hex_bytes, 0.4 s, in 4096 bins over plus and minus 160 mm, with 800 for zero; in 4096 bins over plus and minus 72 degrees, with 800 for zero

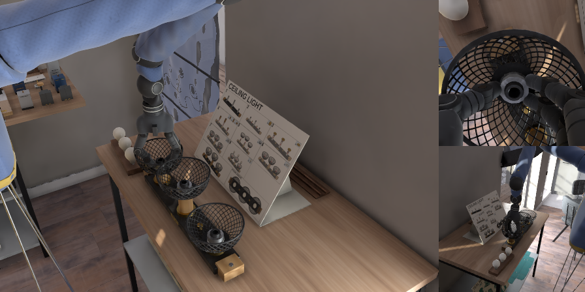R -202 771 1081, -1 100 0, 99 0 13, 31, tips 0 -26 176, 15 28 178, -15 27 178. Base. Camera 877, -1 55 83, 100 2 0

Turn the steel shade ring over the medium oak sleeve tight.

81C8088057FF804CA2E6580081E7F28008008008007EF7FD800800800
